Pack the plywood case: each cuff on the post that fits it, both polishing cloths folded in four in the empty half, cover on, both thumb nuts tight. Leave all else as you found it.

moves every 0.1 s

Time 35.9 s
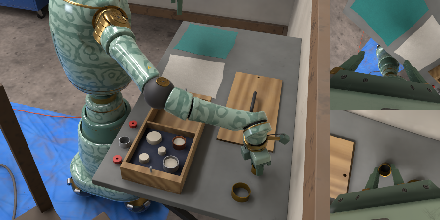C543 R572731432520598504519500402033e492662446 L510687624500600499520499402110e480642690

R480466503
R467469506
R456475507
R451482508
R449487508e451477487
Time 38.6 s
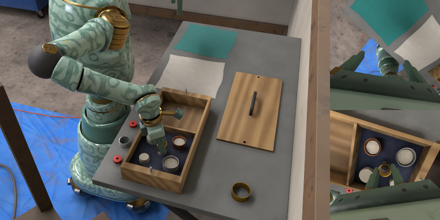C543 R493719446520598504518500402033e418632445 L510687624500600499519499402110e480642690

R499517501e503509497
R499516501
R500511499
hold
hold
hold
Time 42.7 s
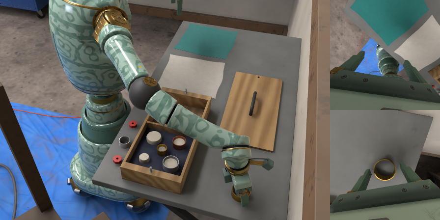C543 R555733409521598502509500400082e482658441 L510687624500600499519499402110e480642691

hold
hold
R499500500
R499500500500500500468
hold
hold
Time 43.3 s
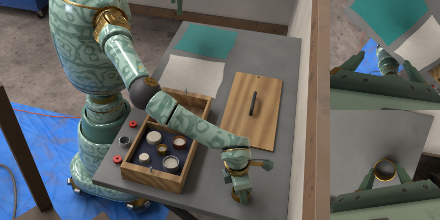C543 R555733409521598502509500400057e483658441 L510687624500600499520499402110e480642691

hold
hold
R500501500500500500492
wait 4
R500501501
hold
hold
hold
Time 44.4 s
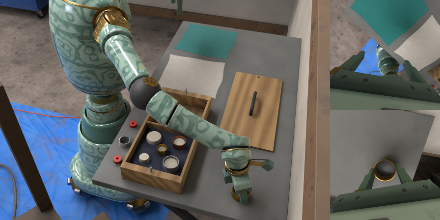C543 R555733409521598502509500400057e483658441 L510687624500600499519499402110e480642690

R499488502
R499475506
R497469519
R495472534
R493480544500500500500
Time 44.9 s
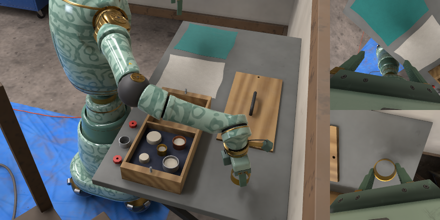C543 R554721419521598501509499400057e475653438 L510687624500600499520499402110e480642690

R492488549
R492493551
R492493552
R492493552
R492494551
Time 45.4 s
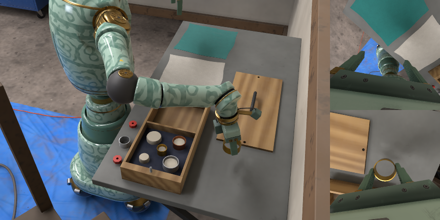C543 R550716446521598501509499400057e468648436 L510687624500600499520499402110e480642690

R493494552
R493493552
R492493551
R492494549
R494495542
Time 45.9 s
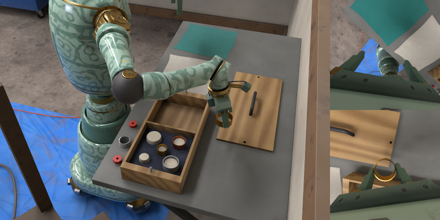C543 R547712472521598501509500400057e472649437 L510687624500600499520499402110e480642690

R495496533
R497498520
hold
hold
hold
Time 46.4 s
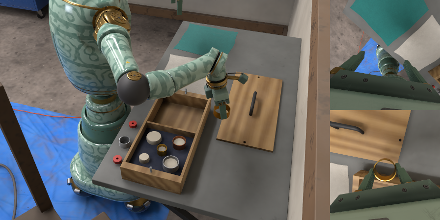C543 R546711479521598502509500400057e475651438 L510687624500600499519499402110e480642690

B499501497
B498504488
R499500500 B495508476
B493512463
B491516451
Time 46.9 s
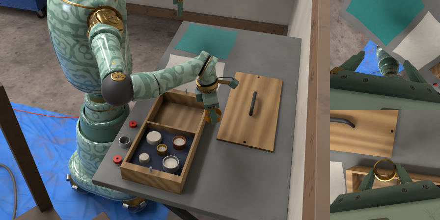C543 R536711472521598500501500400057e464651437 L511687620500600499511499401110e485642689

B489519441
B487522432
B486524427
B486526423
B486526421
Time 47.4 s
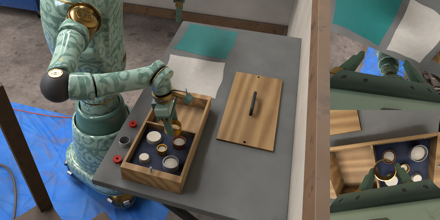C543 R498711458520598495475500403057e422651442 L513687607500600499485499401110e505642681

B486526422
B486525426
B487523431
B489520439
B490517448
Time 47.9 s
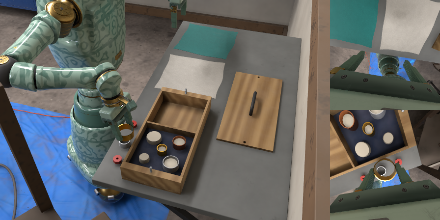C543 R463711454519598490453500412057e381651458 L512687596500600499463499407110e523642667

B492513458
B494509471
B497505484
hold
hold
